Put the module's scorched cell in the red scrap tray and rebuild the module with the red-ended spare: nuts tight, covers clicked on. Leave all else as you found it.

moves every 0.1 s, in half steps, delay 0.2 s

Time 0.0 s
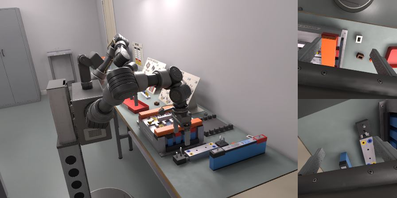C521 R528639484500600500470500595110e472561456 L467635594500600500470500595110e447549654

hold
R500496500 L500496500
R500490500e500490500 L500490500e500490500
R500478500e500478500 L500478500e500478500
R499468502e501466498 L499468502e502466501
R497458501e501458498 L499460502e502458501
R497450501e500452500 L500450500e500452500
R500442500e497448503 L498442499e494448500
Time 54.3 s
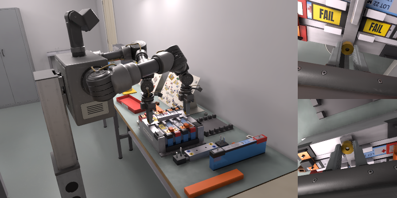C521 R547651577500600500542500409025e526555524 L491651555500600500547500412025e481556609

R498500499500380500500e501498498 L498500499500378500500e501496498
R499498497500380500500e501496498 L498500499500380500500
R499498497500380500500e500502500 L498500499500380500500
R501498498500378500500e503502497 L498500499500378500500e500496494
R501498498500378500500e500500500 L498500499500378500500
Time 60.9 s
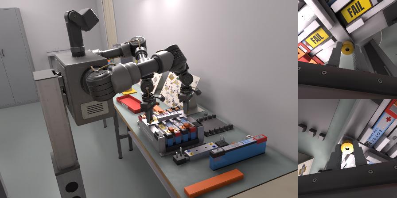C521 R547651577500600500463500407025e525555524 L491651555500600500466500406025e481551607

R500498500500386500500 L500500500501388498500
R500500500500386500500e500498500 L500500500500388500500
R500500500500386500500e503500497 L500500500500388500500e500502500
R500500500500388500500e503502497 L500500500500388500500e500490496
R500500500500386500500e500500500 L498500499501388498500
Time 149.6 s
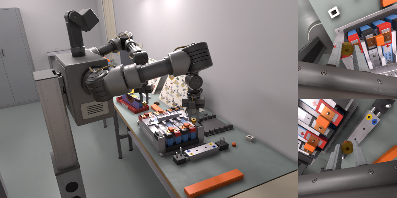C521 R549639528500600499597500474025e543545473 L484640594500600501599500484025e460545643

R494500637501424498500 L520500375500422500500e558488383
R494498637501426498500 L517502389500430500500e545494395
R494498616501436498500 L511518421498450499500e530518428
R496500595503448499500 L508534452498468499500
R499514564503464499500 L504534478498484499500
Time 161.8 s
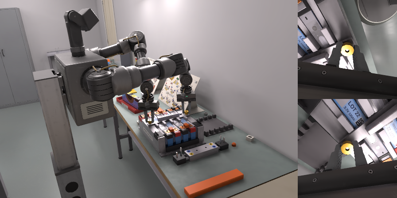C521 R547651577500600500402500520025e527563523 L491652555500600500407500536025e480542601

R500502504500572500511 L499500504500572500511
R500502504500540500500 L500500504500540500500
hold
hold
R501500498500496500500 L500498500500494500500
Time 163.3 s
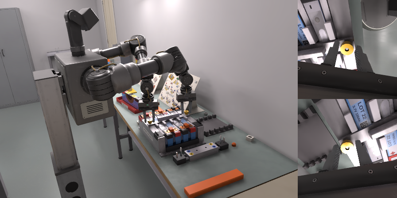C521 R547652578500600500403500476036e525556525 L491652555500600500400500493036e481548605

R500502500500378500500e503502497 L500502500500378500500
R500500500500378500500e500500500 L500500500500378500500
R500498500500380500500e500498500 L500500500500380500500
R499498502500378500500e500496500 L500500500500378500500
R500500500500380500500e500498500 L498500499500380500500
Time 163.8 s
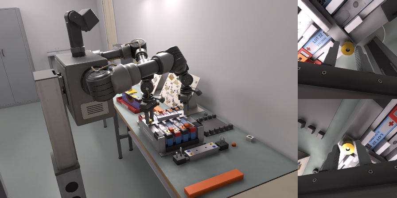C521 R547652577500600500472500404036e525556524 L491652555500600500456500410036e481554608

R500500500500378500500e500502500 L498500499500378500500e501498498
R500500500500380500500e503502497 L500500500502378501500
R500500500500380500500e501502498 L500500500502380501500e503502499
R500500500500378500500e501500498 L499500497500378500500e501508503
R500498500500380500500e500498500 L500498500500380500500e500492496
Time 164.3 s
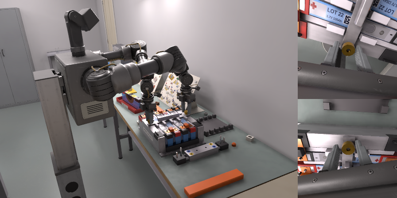C521 R547652578500600500569500428036e525556525 L491652555500600500555500417036e481557609

R498500499500378500500e501498498 L500500500500378500500
R500500500500376500500e500498500 L500498500500378500500
R500500500500376500500e500500500 L498500499500378500500e500496500
R500500500500378500500e500500500 L500500500500378500500e501490498
R498500499500378500500 L500500500500378500500
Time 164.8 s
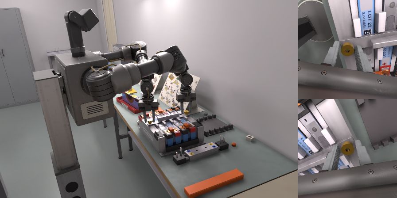C521 R547652578500600500597500524036e525556524 L491652555500600500600500506036e481558609

R500500500500384500500 L500500500500382500500
R500498500500404500500 L500500500500402500500e500506500
R500500500500428500500 L499500502500428500500e500484494
R498498499500460500500 L500500500500460500500
R499500497500484500500
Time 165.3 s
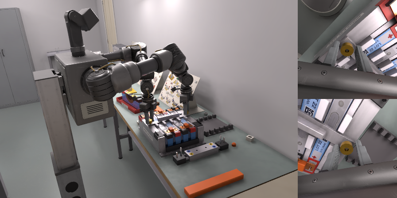C521 R547652578500600500533500594036e524553525 L491652555500600500549500587036e481559610

hold
R500500500500500500476 L500498500500500500476
hold
hold
hold
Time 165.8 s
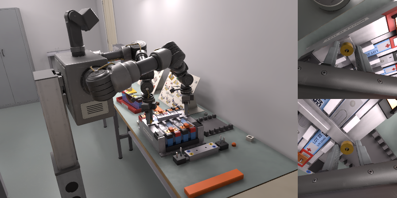C521 R547652577500600500515500599036e524551526 L491652555500600500533500594030e481557609

hold
hold
hold
hold
R501500503500530500500 L499500502500530500500
R501500503500564500500 L499500502500564500500e500482494
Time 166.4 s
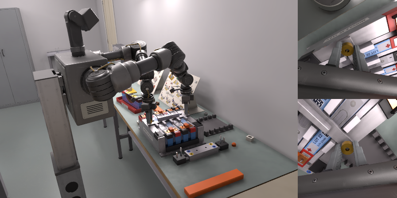C521 R547652577500600500516500599025e524551526 L491652555500600500533500594025e481557609

R501500503500594500500 L499500502500594500500
R501500503500612500500 L499500502500610500500
R501500503500618500500 L499500502500618500500
R501500503500622500500 L499500502500622500500e500478489
R501500503500622500500 L500500500500622500500
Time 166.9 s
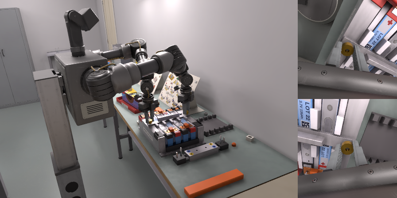C521 R547652577500600500573500568025e525555525 L491652555500600500584500554025e481554608

R499500502500624500500 L498500499500622500500
R499500502500624500500 L497500501500622500500e499474485
R499500502500624500500 L497500501500622500500
R499500502500622500500e502508501 L497500501500622500500
R499500502500622500500e499496502 L497500501500622500500
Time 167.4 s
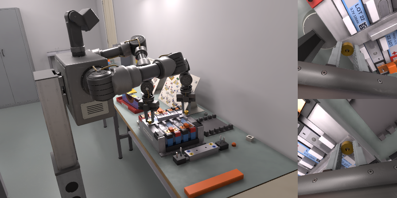C521 R547652577500600500596500472025e527562523 L491652555500600500589500454025e481548605

R499500502500620500500e500496500 L497500501500620500500
R499500502501622498500e501500498 L497500501500622500500
R499500502501620498500e500502500 L497500501500622500500e499494497
R499500502500620500500e500502500 L497500503500622500500
R499500504500622500500e500498500 L497500503500622500500e500498500
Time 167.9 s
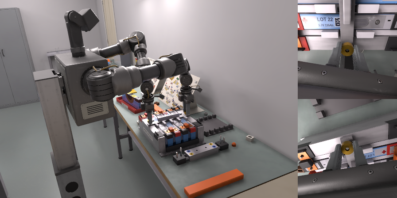C521 R547652577500600500533500406025e527563523 L491652555500600500515500401025e480543601

R499500504501622498500e500500500 L497500503500622500500e500506504
R499500504500622500500e500504500 L497500503500622500500
R499500504500620500500e500500500 L497500503500622500500e500498500
R499500504500620500500e499498502 L497500503500622500500e500504504
R499500504500622500500e500502500 L497500503500622500500
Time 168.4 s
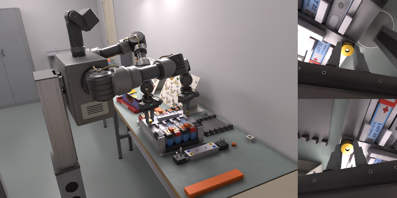C521 R547652577500600500428500431025e527563523 L491652555500600500416500446025e480543601

R499500504500622500500e500500500 L499500504500620500500e499502502
R499500504500622500500e499498502 L499500504500622500500e500504500
R500500504500620500500e501498503 L499500504500622500500
R500500504500618500500e499500502 L499500504500618500500
R500500504500596500500 L499500504500596500500
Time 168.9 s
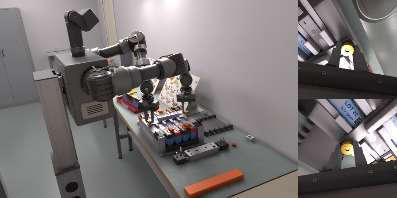C521 R547652577500600500404500527025e527563523 L491652555500600500411500546025e480543601

R500500504500572500511e499504502 L499500504500572500511
R500500504500540500500 L499500504500542500500
R500500504500516500500
R499500502
R499500497498496499500 L502500501500494500500
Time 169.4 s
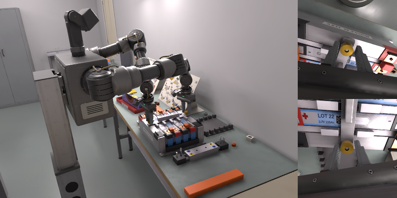C521 R547652578500600501439500579036e527564523 L490652555500600500457500590036e480540599

R500500496500470500500 L501500498500470500500
R501500498500438500500 L501500498500438500500
R500500500500408500500 L500500500500408500500
R499498502500390500500 L500498500500390500500
R499500502500382500500e493468506 L499500502500382500500
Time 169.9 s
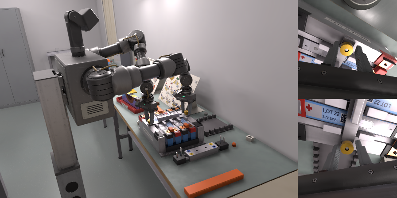C521 R547652577500600500420500560036e527563523 L491652555500600500434500575036e480541600

R500500500500380500500 L498500499500380500500
R499498497500378500500 L501500498500378500500
R499498497500380500500e497492501 L501500498500378500500
R500500500500380500500e500502500 L500500500502380501500
R500500500500378500500e503506497 L499500502502378501500
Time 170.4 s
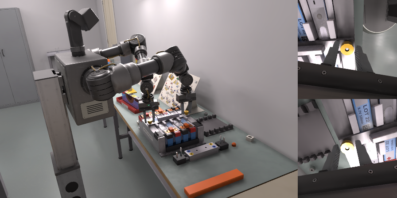C521 R547652578500600500407500463036e525556525 L491652555500600500402500483036e481547604

R502500501500380500500 L500500500500380500500
R500500500500380500500e500500500 L498500499500378500500e500518511
R499500502500378500500e500498500 L498500499500378500500
R500498500500378500500e503502497 L500500500501378498500
R500498500500378500500e500500500 L501500498501380498500
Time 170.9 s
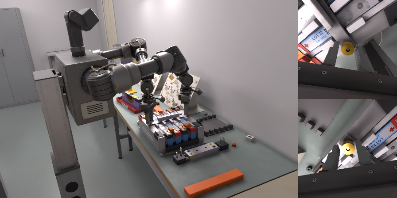C521 R547652578500600500475500403036e525556525 L491652555500600500456500410036e481552607

R500500500500380500500e500498500 L500500500500380500500
R500502500500380500500e500500500 L498500499500380500500
R500500500500380500500e503502499 L500500500500378500500e500504500
R498500499500378500500e501502498 L500500500500378500500e501494496
R500498500500378500500e500498500 L500500500500378500500
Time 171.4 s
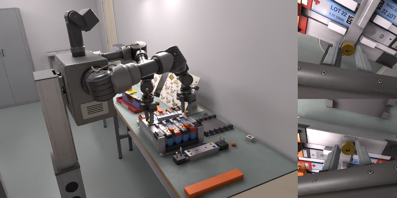C521 R547652578500600500578500438036e525556525 L491652555500600500564500423036e481557609

R500500500500380500500e500498500 L500500500500380500500e500506500
R500498500500378500500e500500500 L500498500500380500500e500494500
R500500500500378500500e503502497 L500500500500380500500
R500500500500378500500e500500500 L498500499500378500500e500506500
R500500500500378500500 L498500499500378500500e500496500
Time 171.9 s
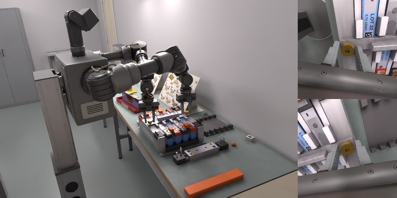C521 R547652578500600500593500536036e525556525 L491652555500600500599500516036e481557609

R500500500500384500500 L500500500500382500500e500492500
R498498499500402500500 L500498500500400500500
R498500499500428500500 L500500500500426500500
R500498500500458500500 L500500500500460500500
R500500500
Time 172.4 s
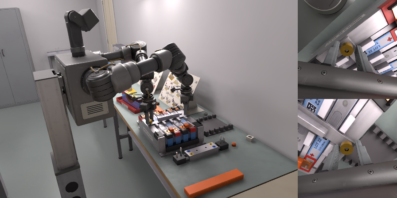C521 R547652578500600500525500597036e524553525 L491652555500600501544499590036e481557609

L500500500500498500500
R498500499500502500476 L500500500500500500476
hold
hold
R501500503500500500500
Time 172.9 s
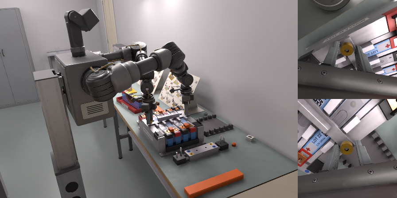C521 R547652578500600500513500599032e524552526 L491652555500600500533500594034e481558609

hold
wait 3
R501500503500530500500 L499500502500530500500
R501500503500562500500e508522495 L499500502500564500500e500484496
R501500503500594500500 L499500502500594500500
R501500503500612500500 L499500502500610500500
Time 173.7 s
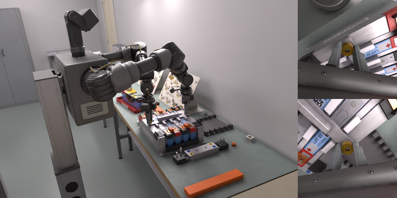C521 R547652577500600500519500598025e524552526 L491652555500600500539500592025e481558609

R501500503500620500500 L499500502500618500500e500474489
R501500503500622500500 L499500502500622500500
R501500503500622500500 L500500500500622500500
R501500503500624500500 L497500501500622500500
R499500502500624500500 L497500501500622500500
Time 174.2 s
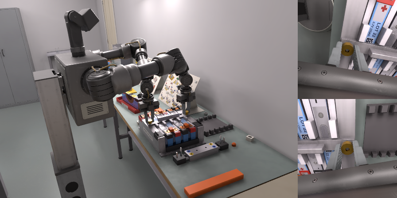C521 R547652577500600500589500545025e526559524 L491652555500600500597500525025e481553607

R499500502500622500500e503512497 L497500501500620500500e500472483
R499500502501622498500e501500498 L497500501500622500500
R499500502501624498500e501500498 L497500501502624501500
R499500502500622500500e500500500 L497500501502622501500
R499500502500622500500e500500500 L497500501502620501500
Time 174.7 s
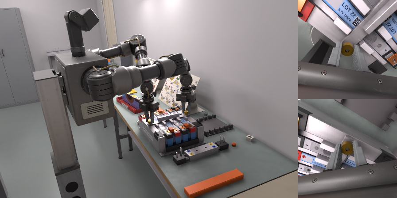C521 R547652577500600500583500445025e527563523 L491652555500600500570500429025e481547604

R499500502500622500500e500500500 L497500501502622501500
R499500502500622500500e500500500 L497500503502624501500e501500498
R499500504500620500500e499498502 L497500503502622501500
R499500504500620500500e500498500 L497500503500620500500
R499500504500622500500e499502502 L497500503500622500500e500500500
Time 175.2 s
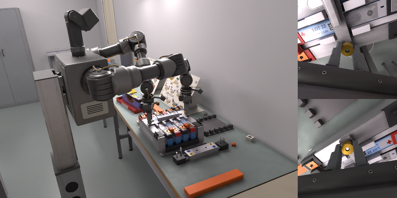C521 R547652577500600500494500400025e527563523 L491652555500600500473500404025e480543601

R499500504500624500500e500504500 L497500503500622500500
R499500504500624500500e499500502 L497500503500622500500e500502500
R499500504500622500500e497500503 L497500503500622500500e500508506
R499500504500620500500e499502502 L499500504500622500500
R499500504500622500500e497502503 L499500504500622500500e499498497
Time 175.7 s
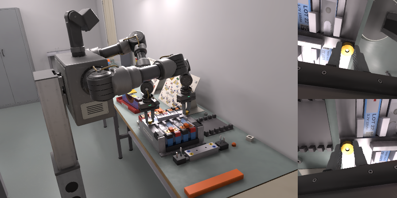C521 R547652577500600500410500456025e527564523 L491652555500600500403500475025e480542601

R500500504500622500500e496500505 L499500504500622500500e499502502
R500500504500616500500e497496503 L499500504500616500500
R500500504500600500500 L499500504500600500500
R500500504500574500511 L499500504500574500511
R500500504500542500500 L499500504500542500500
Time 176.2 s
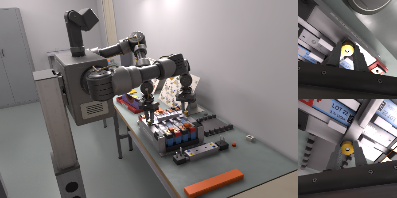C521 R547652577500600500416500554025e527563523 L491652555500600500429500570025e480543601

hold
hold
R500500500500494500500 L500498500500494500500
R501498498500470500500 L501498498500470500500
R501498498500438500500 L501500498500438500500
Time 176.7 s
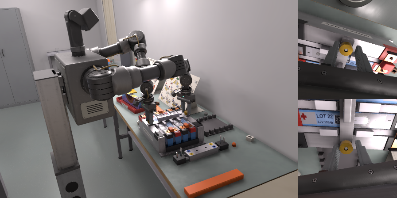C521 R547652578500600500439500579036e527565523 L491653555500600500457500590036e480541600

R498500499500408500500e497474503 L501500498500408500500
R498502499500390500500 L499500502500390500500
R500500500500382500500 L500500500501382498500
R500500500500380500500 L498502499501380498500
R500498500500378500500 L500500500500378500500
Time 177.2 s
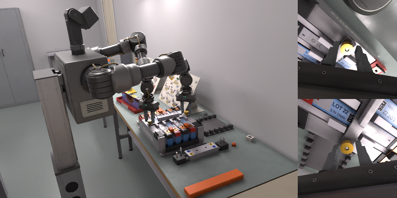C521 R547652578500600500406500534036e527560524 L491652555500600500415500553036e481544602

R500498500500378500500e497486501 L500500500500378500500
R500500500500378500500 L500500500500378500500e498524512
R500500500500380500500e501498498 L500500500500380500500
R500496500500380500500e500500500 L500496500500378500500
R498500499500380500500e503504497 L498500499500378500500
